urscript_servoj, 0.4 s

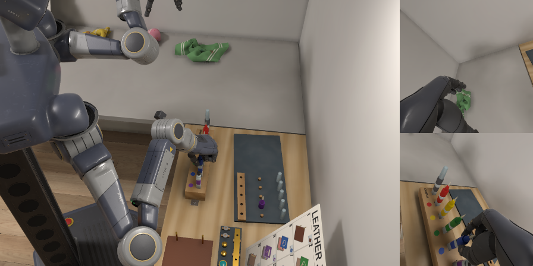R joints 73 62 -90 128 42 -79 41, 415 -202 115, 0 0 -100, 99 15 0, 5, tips 14 32 124, 19 59 126, 6 45 70, -10 42 61, -21 41 56. L joints -32 100 49 98 -70 -112 -56, 478 262 381, 0 0 -100, -100 0 0, 96, tips 15 12 123, 21 -106 124, 4 -106 125, -13 -107 122, -28 -104 102. Torso joints 510. Base. Camera 97 -908 1041, 28 63 -72, 91 -40 0
servoj([1.2690, 1.0768, -1.5664, 2.2300, 0.7403, -1.3776, 0.7217]) # right
rq_move(241) # right
set_thumb([0.014, 0.032, 0.124]) # right
set_index([0.019, 0.059, 0.126]) # right
set_middle([0.006, 0.045, 0.070]) # right
set_ring([-0.010, 0.042, 0.061]) # right
set_little([-0.021, 0.041, 0.056]) # right
servoj([-0.5580, 1.7487, 0.8547, 1.7124, -1.2265, -1.9627, -0.9808]) # left
rq_move(0) # left
set_thumb([0.015, 0.012, 0.123]) # left
set_index([0.021, -0.106, 0.124]) # left
set_middle([0.004, -0.106, 0.125]) # left
set_ring([-0.013, -0.107, 0.122]) # left
set_little([-0.028, -0.104, 0.102]) # left
set_torso([0.510])
set_base([0.000, 0.000, 0.0000])

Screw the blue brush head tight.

servoj([1.2683, 1.0770, -1.5659, 2.2303, 0.7406, -1.3786, 0.7225]) # right
rq_move(226) # right
set_thumb([0.019, 0.028, 0.124]) # right
set_index([0.015, 0.064, 0.126]) # right
set_middle([0.006, 0.045, 0.069]) # right
set_little([-0.021, 0.041, 0.055]) # right
